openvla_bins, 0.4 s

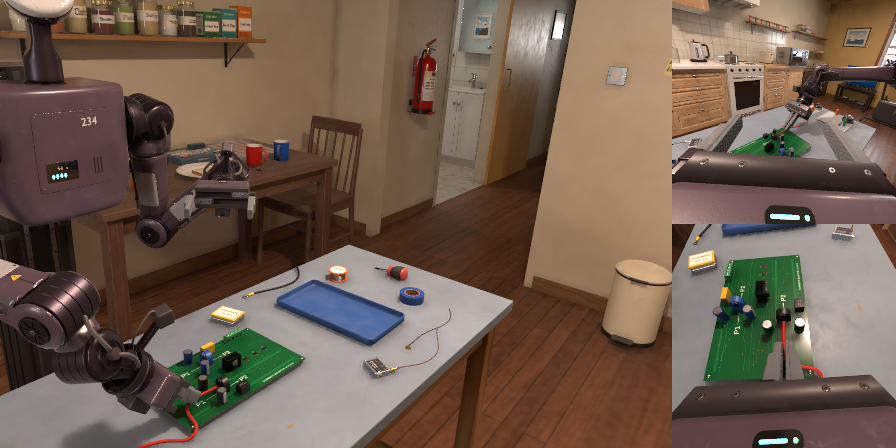R -231 268 849, 40 48 78, 80 24 -55, 4. L -231 -24 1067, 12 41 -90, -99 -1 -13, 110. Base. Camera 590, 5 -94 -34

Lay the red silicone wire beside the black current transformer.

132 126 134 128 128 128 0 128 128 128 128 128 128 255 128 128 128
